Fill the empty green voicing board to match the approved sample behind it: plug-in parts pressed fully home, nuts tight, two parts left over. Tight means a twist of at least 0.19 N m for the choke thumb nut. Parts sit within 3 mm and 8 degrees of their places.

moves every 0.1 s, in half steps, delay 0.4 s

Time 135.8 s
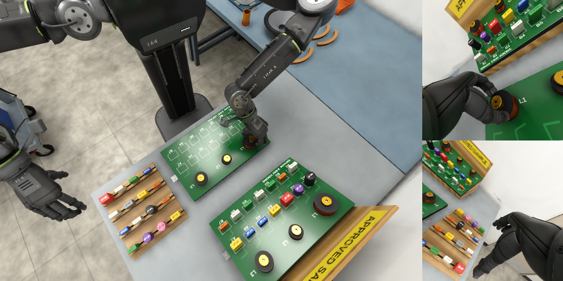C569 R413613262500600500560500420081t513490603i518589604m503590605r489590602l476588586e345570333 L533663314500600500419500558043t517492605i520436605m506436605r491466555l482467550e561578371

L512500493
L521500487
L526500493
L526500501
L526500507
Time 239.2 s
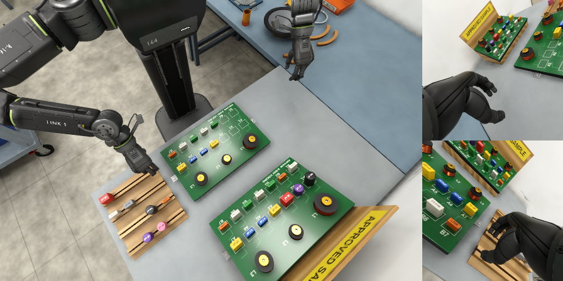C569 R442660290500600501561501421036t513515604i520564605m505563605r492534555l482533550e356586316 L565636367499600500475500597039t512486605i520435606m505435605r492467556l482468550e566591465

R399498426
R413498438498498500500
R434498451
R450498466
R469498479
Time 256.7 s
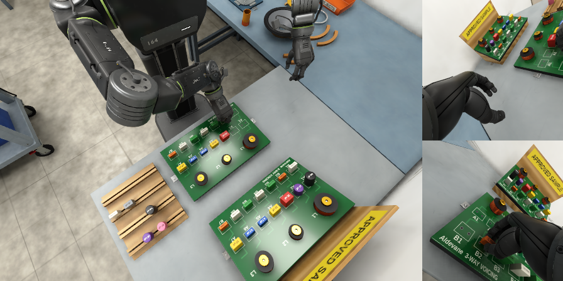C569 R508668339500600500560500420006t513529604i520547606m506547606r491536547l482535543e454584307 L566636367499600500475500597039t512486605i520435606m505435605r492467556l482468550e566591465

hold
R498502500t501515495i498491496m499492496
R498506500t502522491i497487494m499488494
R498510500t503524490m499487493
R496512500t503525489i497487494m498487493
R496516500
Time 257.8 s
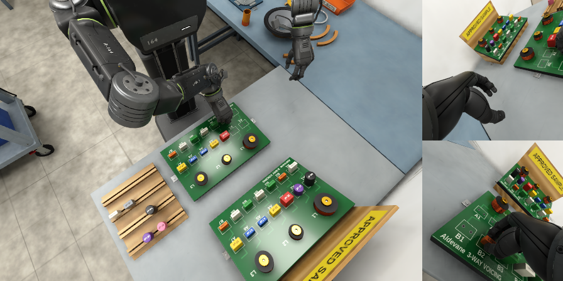C569 R508670339500600500560500420004t513529604i519546605m507546605r491536547l482535543e454586307 L565636367499600500475500597039t512486605i520435606m505435605r492467556l482468550e566591465

hold
R496510500
R496504500t502520492i498491496m498491495
R496500500t501507498i500497499m499497499
R496498500t500499500i500501500m500501500
R496498500t500499500i500501500
R496496502t500499500i500502500m501502500
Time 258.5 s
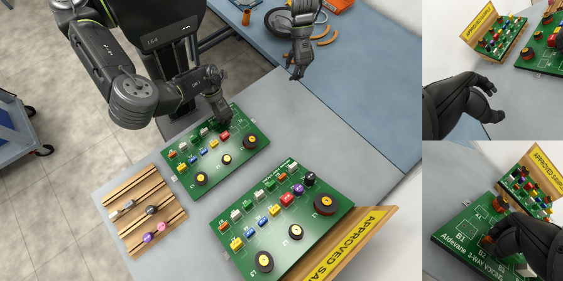C569 R508671339500600500560500420004t513529604i519545605m507545604r491536547l482535543e453588307 L566636367499600500475500597039t512486605i520435606m505435605r492467556l482468550e566591465

R496492502t500498500i500502500m500502500
R496488502t500495500i500507500m500507500r500499501l500499501
R498474500t500494500i500507500m499509500r500499504l500500502
R496458498t500499500i500504500m499505500r500499503l500498504e500458498 Le500502500
R489442484t500496500i501507500m499507500r500499506l500499502e486436491
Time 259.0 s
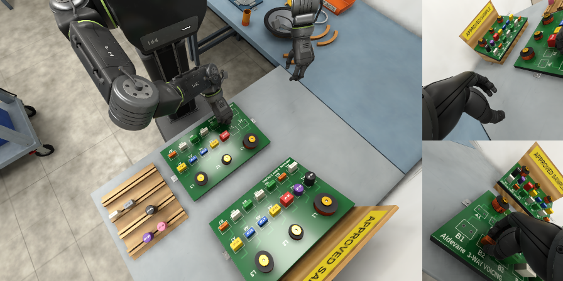C569 R508670339500600500560500420009t513526604i519547605m507547605r491536547l482535543e453588307 L566637367499600500475500597039t512486605i520435606m505435605r492467556l482468550e566591465

R476434465t500491500i501511500m499510500l501498504
R459446436i500511500m499510500l501499503
R442464408r500500502l501499503
R431482391i500503500e386462453
R425492381r500500501l500500501e382466461
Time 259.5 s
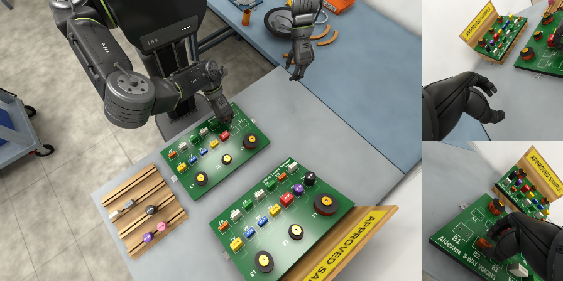C569 R508666339500600500560500420020t513522604i519554605m506555605r492535550l482534546e452583306 L566637367499600500475500597039t512486605i520435606m505435605r492467556l482468550e565591465

R425496379e376474467
R425498379e363500470
R425498379e347526475
R423498379e345538485
R423500377e360538498
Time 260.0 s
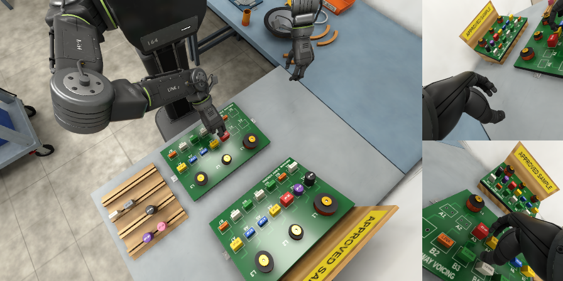C569 R497658321500600500560500420040t513513604i520566605m505566605r492534555l482532549e434573298 L565636367499600500475500597039t512486605i520435606m505435605r492467556l482468550e565592465

R423500377e370532508 Le502496498
R423500377e387526515
R425500379500500500500e401518518
R425500379e417516520
R425500377e433512519
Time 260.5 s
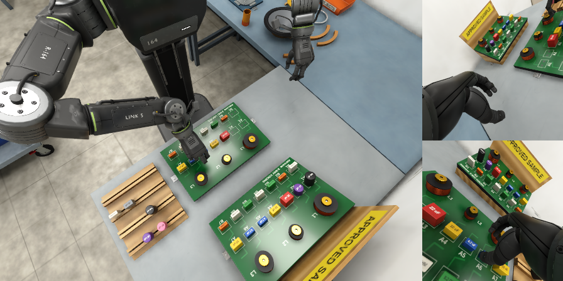C569 R484657300500600500560500420041t513513604i520566605m505566605r492534555l482533550e406576294 L566636367499600500475500597039t512486605i520435606m505435605r492467556l482468550e565592465

R423498377
R423498377e457506516
R425498377e465510514
R425498379
R425496379
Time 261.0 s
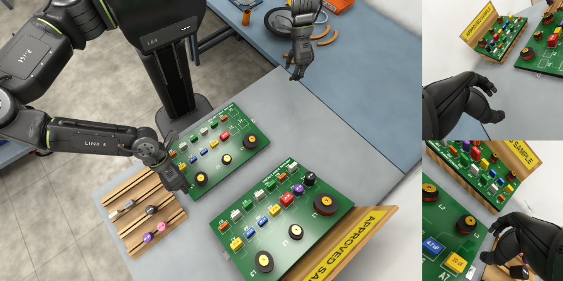C569 R468658273500600501561501420041t513512604i520566605m505566605r492534555l482533550e386580297 L565636367499600500475500597039t512486605i520435606m505435605r492467556l482468550e565591465

R427498381
R435500393
R444506410
R461514438
R476522463
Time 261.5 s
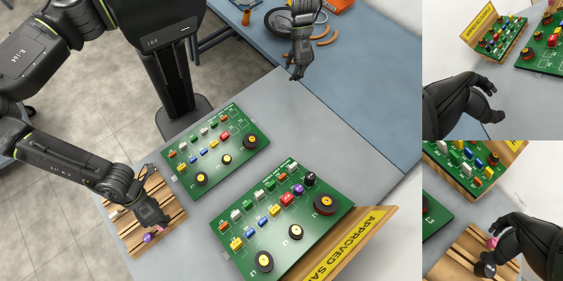C569 R455658251500600501561501420041t513512604i520566605m505566605r492534555l482533550e380581300 L565636367499600500475500597039t512486605i520435606m505435605r492467556l482468550e565592465

R487518483
hold
hold
hold
hold
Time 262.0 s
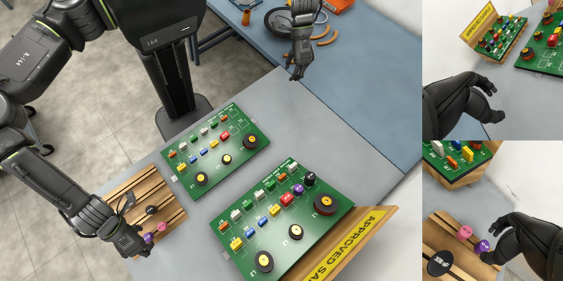C569 R443660232500600501560501420041t513512604i520566605m505566605r492534555l482533550e382584299 L565636367499600500475500597039t512486605i520435606m505435605r492467556l482468550e565592465

R500514502
R500526504
R500538504e518514493
R500542504t500503500i500497500m500498500
R500536502t500505500i500495500m500495500
R500526502t500505500
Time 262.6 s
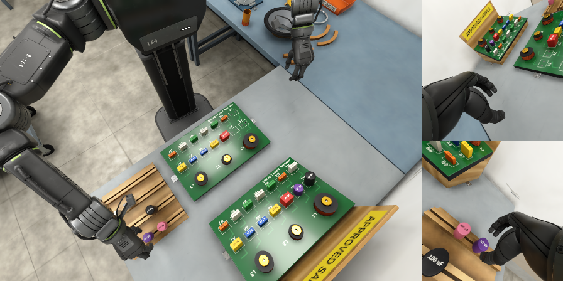C569 R443662231500600500560500420041t513512604i520566605m505566605r492534555l482533550e383585299 L565636367499600500475500597039t512486605i520435606m505435605r492467556l482468550e565592465

R498514502t500504500i500495500m500496500
Rt500504500i500495500m500496500
Rm500496500
Rt500504500i500495500m500496500
Rt500504500i500495500m500496500
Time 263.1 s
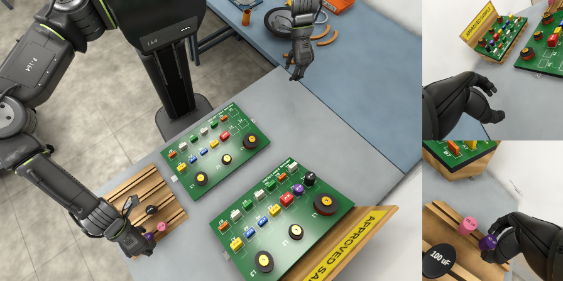C569 R443669231500600501560501420033t513516604i520562605m505562605r492534555l482533550e385588298 L565636367499600500475500597039t512486605i520435606m505435605r492467556l482468550e565592465

Rt500501500i499500500m500496500
Rt500503499i499498499m500499499
R500496502t501511497i499495498m500496498r500500498l500501499
R500486502t501517495i499491497m500494497l501500498
R500470502t501513497i499493499r500500497
R500448504l501500498
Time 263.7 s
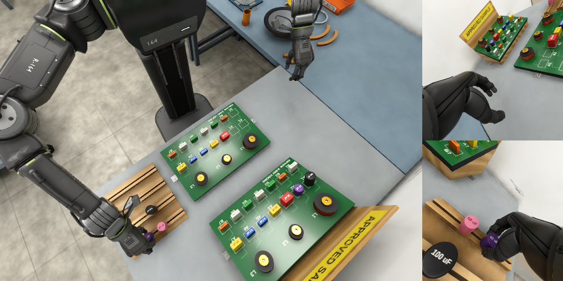C569 R443670231500600500560500420024t513520605i520556606m505557605r492534555l482533550e386588298 L565636367499600500475500597039t512486605i520435606m505435605r492467556l482468550e565592465

R504430510t501513497i499493498r500500498l500500498
R521420531r500500498
R540424556t501514496i499492497r500500498l500500498
R560444582t502516496i499491498m500493498r500500498
R574466599t502518495m500492498r500500498l500501498
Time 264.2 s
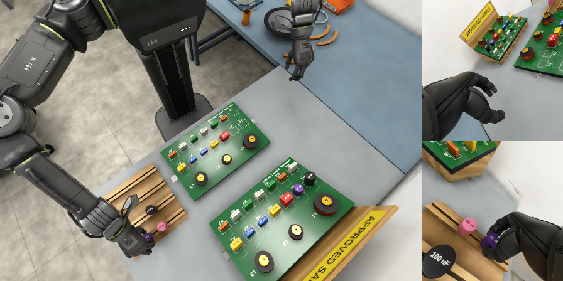C569 R443666232500600500560500420022t513522604i520556605m505556605r492534553l483533548e384587298 L565636367499600500475500597039t512486605i520435606m505435605r492467556l482468550e565592465

R583484609r500500498
R585494614i499490497m500492497r500501498
R587498614
R587498616
R587498614r500501499l500501499
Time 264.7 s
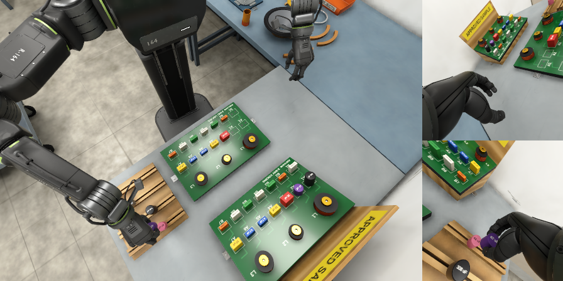C569 R451654242500600500560500420021t513522604i520556605m505556605r492534550l482533545e380580300 L565636367499600500475500597039t512486605i520435606m505435605r492467556l482468550e565592465

R585498616
R585500614e571506481
R585498616e583508482
R585500614i498491497r499501499e591506484 Le502496496
R585498614e602510488
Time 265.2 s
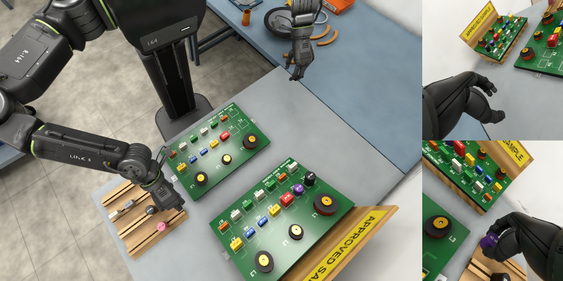C569 R469653264500600500560500420021t513522604i521555605m505556605r492535548l482534544e386581298 L565636367499600500475500597039t512486605i520435606m505435605r492467556l482468550e565592465

R585498614e614502493
R585500616e620500499
R585500616e626498507
R585498616e633486516
R585498616e648462532
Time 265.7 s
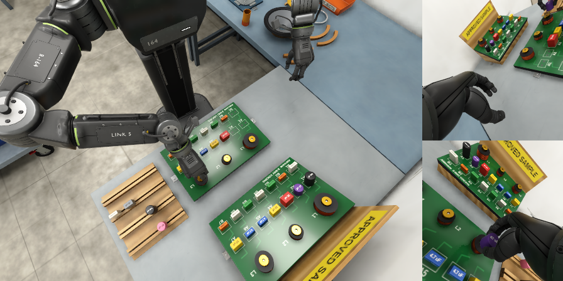C569 R484653284500600500560500420021t513522604i521555605m505556605r491536547l482535543e401583294 L566637367499600500475500597039t512486605i520435606m505435605r492467556l482468550e565592465

R583500613e648458544
R579512607e632480546
R568526595e612512547
R549544570e584534538
R528554543
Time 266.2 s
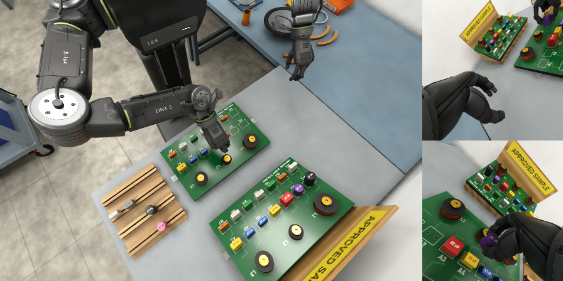C569 R504653309500600500560500420021t513522604i520555605m505556605r491536547l482535543e427581295 L566637367499600500475500597039t512486605i520435606m505435605r492467556l482468550e565591465

R511552520
R500542508
R498524504
hold
Rt503518494
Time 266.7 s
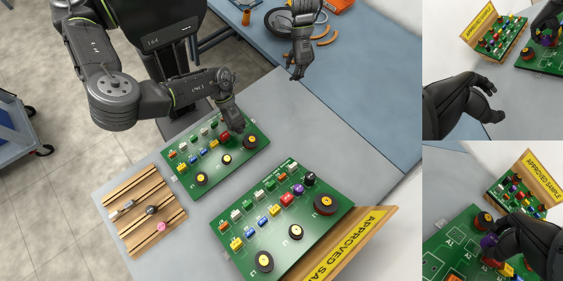C569 R517659326499600500560501420021t513522604i520555605m505556605r491536547l482535543e448581303 L566636367499600500475500597039t512486605i520435606m505435605r492467556l482468550e566591465

hold
hold
hold
hold
R496498500
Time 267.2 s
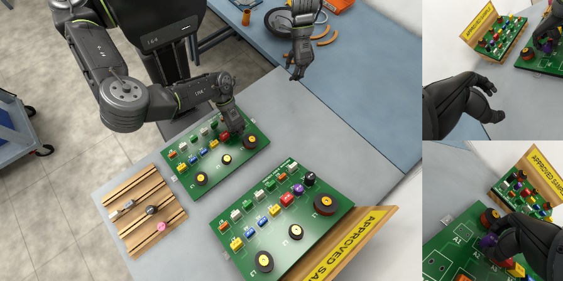C569 R518665327500600500560500420021t513522604i520555605m505556605r491536547l482535543e449586304 L566636367499600500475500597039t512486605i520435606m505435605r492467556l482468550e566590465

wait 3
R498502500
R498504500
R496506500
R496508500
R496510500
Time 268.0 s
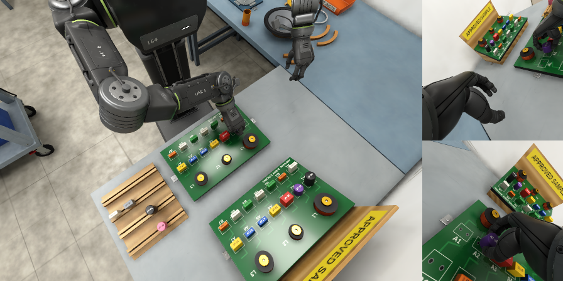C569 R517665327500600500560500420021t513522604i520556605m505556605r491536547l482535543e449586304 L566636367499600500475500597039t512486605i520435606m505435605r492467556l482468550e566590465

R498512500
R498514502
R498512502
hold
hold
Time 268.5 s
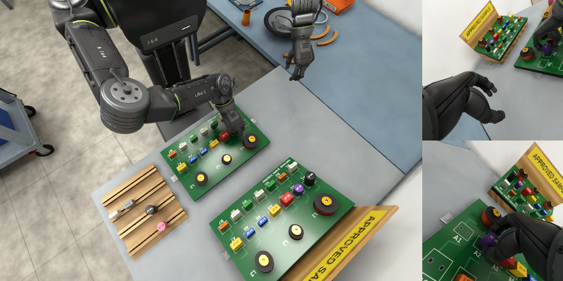C569 R517666326500600500560500420021t513522604i520556605m505556605r491536547l482535543e449587304 L566636367499600500475500597039t512486605i520435606m505435605r492467556l482468550e566590465

Rt501517495
hold
hold
R496506500t502522492i498488496m499489495
R496508500t502524492i498487496
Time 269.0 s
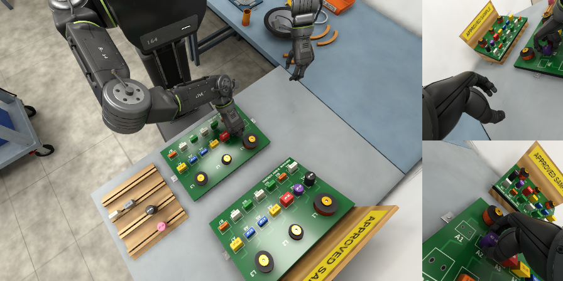C569 R517668327500600500560500420021t514522604i520555605m505556605r491536547l482535543e450588304 L566636367499600500475500597039t512486605i520435606m505435605r492467556l482468550e566590465

R496514500t502524491
R496516500
R496520498
R498522498
R498522498
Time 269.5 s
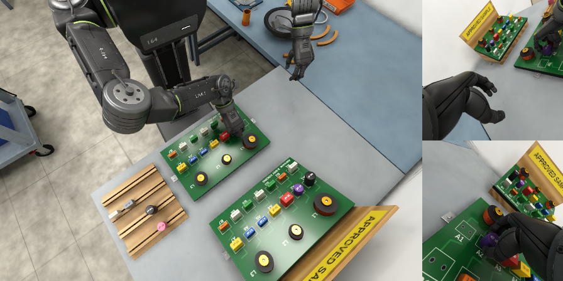C569 R517668327500600500560500420020t514522604i520555605m504555604r491536547l482535543e450588304 L566636367499600500475500597039t512486605i520435606m505435605r492467556l482468550e566590465

hold
hold
hold
R496506500
R496502500t501519494i498491497m501493498e502494500
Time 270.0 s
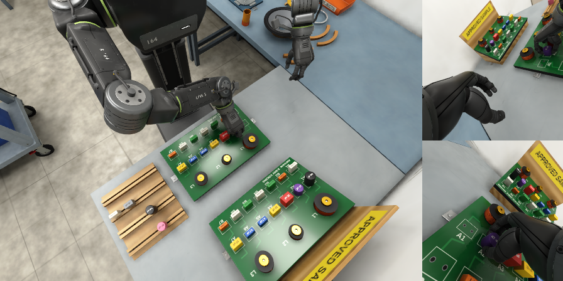C569 R517670327500600500560500420020t513522604i521554605m504555603r491536547l482535543e450590305 L565636367499600500475500597039t512486605i520435606m505435605r492467556l482468550e566590465

R496498498t500506498i499497499m500497499
R496496498t500499500i500501500m500501500
R496494500t500499500i500501500
R496494500t500499500i500502500m500502500
R496492500t500498500i500502500m500502500
R496486500t500495500i500506500m500506500r500499501l500500501
R498474500t499493500i500508500m500507501r501498503l500499503
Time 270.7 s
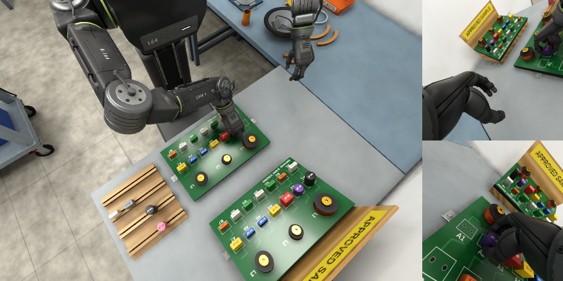C569 R517670327500600501560500420022t514521604i521555605m504555604r491536547l482535543e450589305 L566637367499600500475500597039t512486605i520435606m505435605r492467556l482468550e566591465

R494458498t499502500i499500500m501500501r501498508l501498507
R477448485t500507500i499495500r500499507l501498506
R455446468t500502500i499498500m501499500r500500505e451452474
R426458447t500501500i499500500m501500500e424454465
R405474430t500510498i499496499m500495499r500500499l500500499e400464460
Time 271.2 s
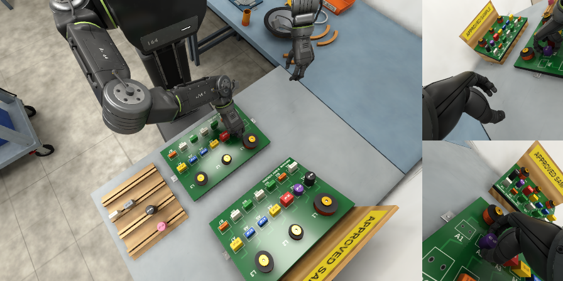C569 R517668326500600500560500420030t514517604i521560605m504560604r491535547l482535543e450588304 L566636367499600500475500597039t512486605i520435606m505435605r492467556l482468550e566591465

R390488421t500500501i500498500m500499500r500500501l500500501e380470459
R384496415t500505500i500498500m500498500r499500500l500501500e370478466
R382498415t501512497i500493499m500494498r500500499l500501499e365478474
R382500415t500498501i501501501m500500501r500500501l501500500e353496482
R382498415r500500501l500499500e342512493
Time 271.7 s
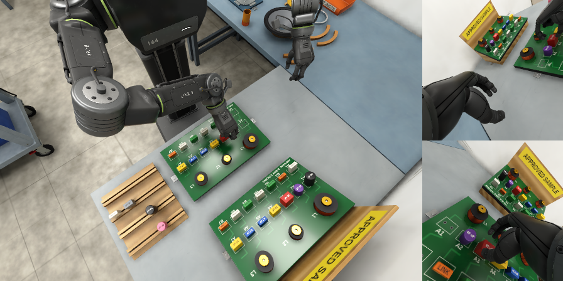C569 R510660321500600500560500420029t513519604i519560605m505560605r492534555l482533550e439580299 L566637367499600500475500597039t512486605i520435606m505435605r492467556l482468550e566591465

R382500415t499491502e336526505
R380500415i500502500e339526519
R380500415m500501500e345528533
R382500415e352522542
R382500415e364524550
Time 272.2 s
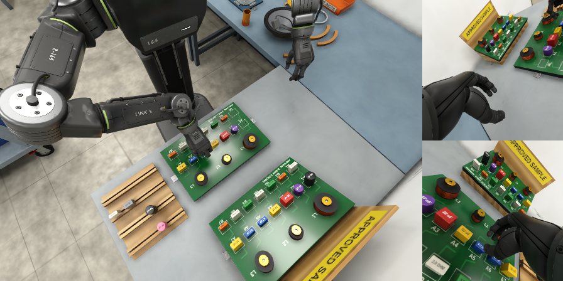C569 R486659303500600500560500420019t513525604i520556605m505556605r492534555l482533550e411577294 L566637367499600500475500597039t512486605i520435606m505435605r492467556l482468550e565591465

R382498413
R380500413
R382498413498500500500e406510560
R382498415
R384498415
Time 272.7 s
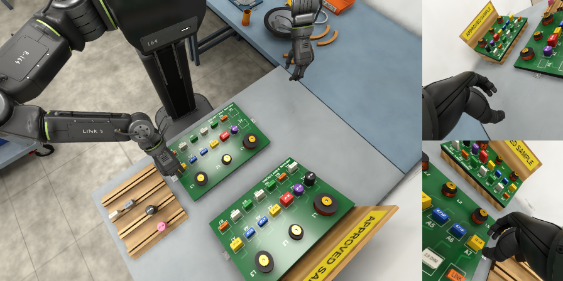C569 R463659286500600501561500420025t513521605i520558606m505558605r491534556l482532550e380582300 L565636367499600500475500597039t512486605i520435606m505435605r492467556l482468550e565592465

R384498415
R384498415
R386498417
R397500424
R411502436
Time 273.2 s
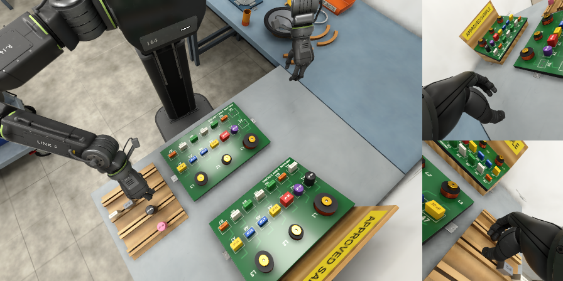C569 R440659268500600500561500420025t513521605i520558606m505558605r491534556l482532550e361584312 L565636367499600500475500597039t512486605i520435606m505435605r492467556l482468550e566591465

R434506453
R455510468
R475510483
hold
hold
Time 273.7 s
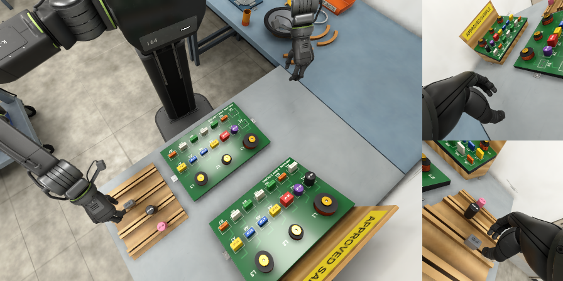C569 R418659253500600501561500420025t513521605i520558606m505558605r491534556l482532550e354585318 L565636367499600500475500597039t512486605i520435606m505435605r492467556l482468550e566591465

hold
hold
hold
hold
R502498504
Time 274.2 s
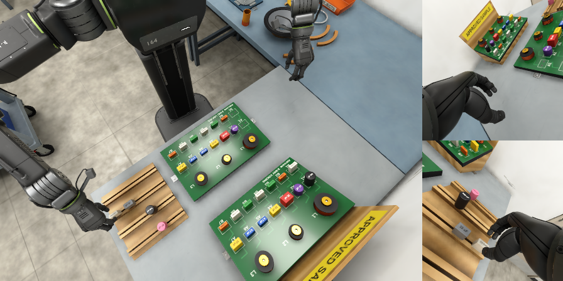C569 R413661248500600500561500420025t513521605i520558606m505558605r491534556l482532550e354585318 L565636367499600500475500597039t512486605i520435606m505435605r492467556l482468550e566591465

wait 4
R498514502
R498528502
R498540502
R500544502500498500500t500504500i500497500m500497500
R500536502t500506500i500494500m500495500
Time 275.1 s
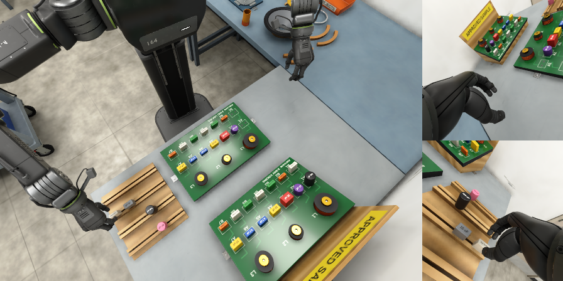C569 R413661249500600500561500420025t513521605i520558606m505558605r491534556l482532550e354585318 L565636367499600500475500597039t512486605i520435606m505435605r492467556l482468550e566591465

R500528502m500495500
Rt500505500i500494500m500495500
Rt500505500i500494500m500495500
Rt500505500i500494500m500495500
Rt500501500i500497500m500494500
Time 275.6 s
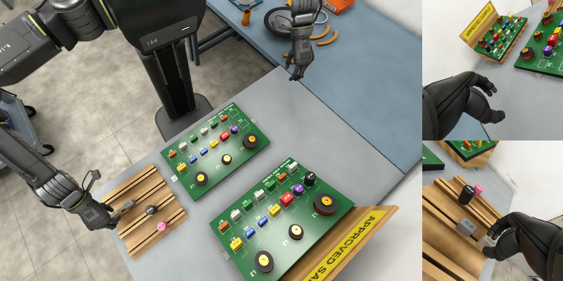C569 R413668249500600500561500421020t513524605i520556606m505556605r491534556l482532550e356586316 L565636367499600500475500597039t512486605i520435606m505435605r492467556l482468550e566591465

Rt500504499i499497499m500498499
R498500502t501511496i499494497m500496497r500500498l501501499
Rt502518493i498492496m500494496l501500498
R498498502t502518493i498491497m499493496r500500497
R500486502l501500498
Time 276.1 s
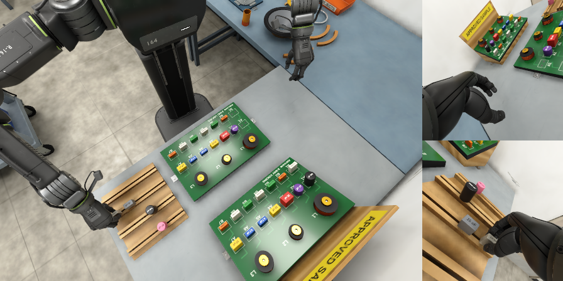C569 R413669249500600500561500421009t513528605i520549606m505550606r491534556l482532550e357587315 L565636367499600500475500597039t512486605i520435606m505435605r492467556l482468550e566591465

R500470502r500500498l501500498
R502446504i499490496r500500498
R511428512r500500498l500500498
R534424535
R561432561i498491497r500500498l500500498
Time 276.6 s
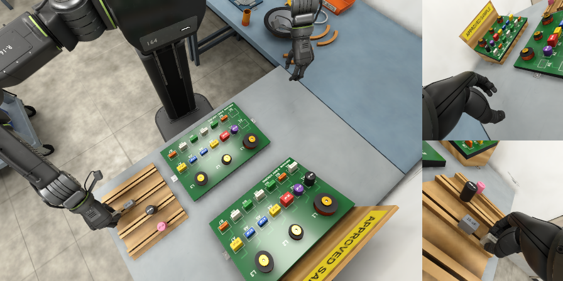C569 R413670249500600500561500421007t513530604i520549606m505550605r491534553l482533548e357587315 L565636367499600500475500597039t512486605i520435606m505435605r492467556l482468550e566591465

R586452582
R598474596
R607490604r500501498l500501499
R609496605
R609498607e546496454
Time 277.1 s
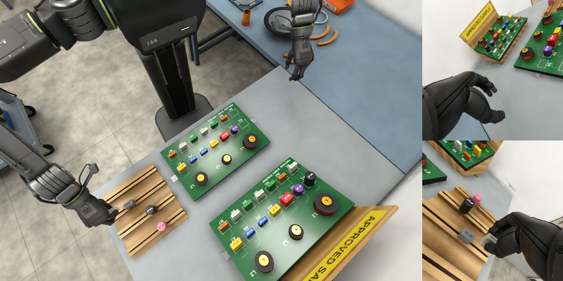C569 R417657253500600500561500421007t512529604i521549605m505549605r492533551l482533545e353585319 L565636367500600500475500597039t512486605i520435606m505435605r492467556l482468550e566591465

R609498607
R609498607
R609500607
R609498607e605504433
R609498607
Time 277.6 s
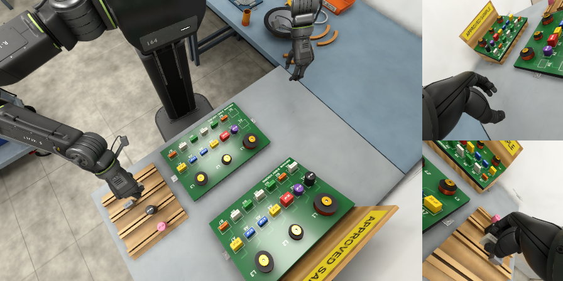C569 R438654272499600500561500421007t512530604i520549606m504549605r492534548l482534544e357585315 L565636367499600500475500597039t512486605i520435606m505435605r492467556l482468550e566591465

R609498607
R609498607
R609500607e660512455
R609498607e685486468
R609498607e699460483 Le500500498
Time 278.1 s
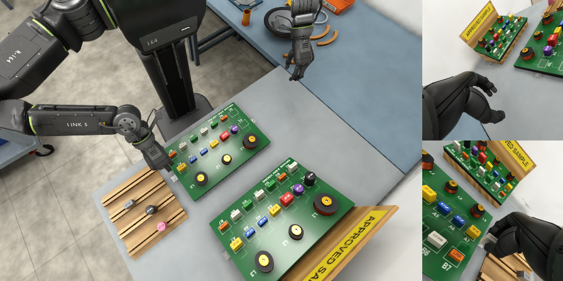C569 R460654293499600500561500421007t512530604i520549606m504549605r492534548l482534544e374586303 L565636367500600500475500597039t512486605i520435606m505435605r492467556l482468550e566591465

R609498607e708442505
R607498608e707438529
R607498606e702430553
R607498606e689434574
R605500606e668460581 Le504492500
